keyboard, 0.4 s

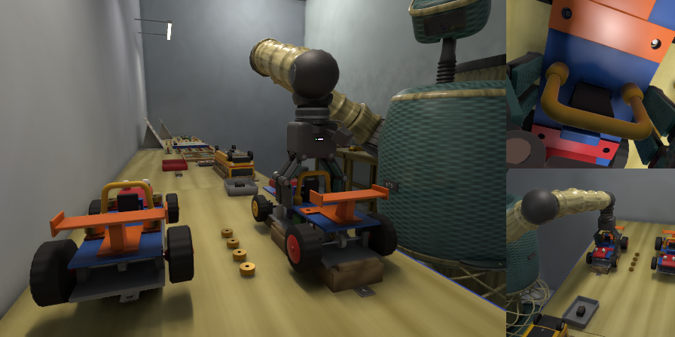R 109 153 514, 0 100 0, -95 0 -31, 95. Camera 246, 0 18 98, 100 0 0

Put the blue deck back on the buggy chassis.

> f10 x10
